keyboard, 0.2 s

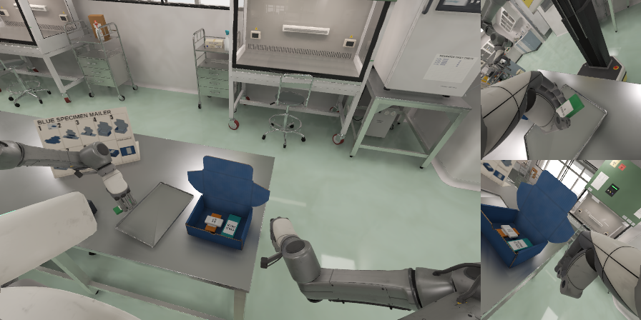R 133 730 422, -2 97 26, -9 -26 96, 0, tips 23 48 87, 19 51 134, 7 47 81, -11 44 72. L -452 777 588, 7 100 3, -70 3 72, 29, tips 14 -25 134, 25 -70 135, 7 -70 135, -11 -68 132. Base. Camera 894, 2 66 75, 100 -3 0

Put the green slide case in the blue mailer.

L> d23 r1 s2 q2 x15
